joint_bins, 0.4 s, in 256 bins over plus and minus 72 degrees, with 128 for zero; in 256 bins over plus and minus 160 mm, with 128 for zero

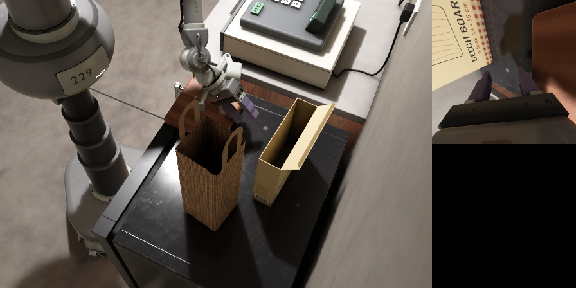R joints -75 89 -39 108 1 -41 -26, 478 278 945, 67 23 -71, -67 -23 -71, 56. Torso joints 401. Camera 913 -298 1934, -37 38 -85, 71 70 1

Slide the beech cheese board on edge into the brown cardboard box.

124 130 130 133 133 124 128 152 128
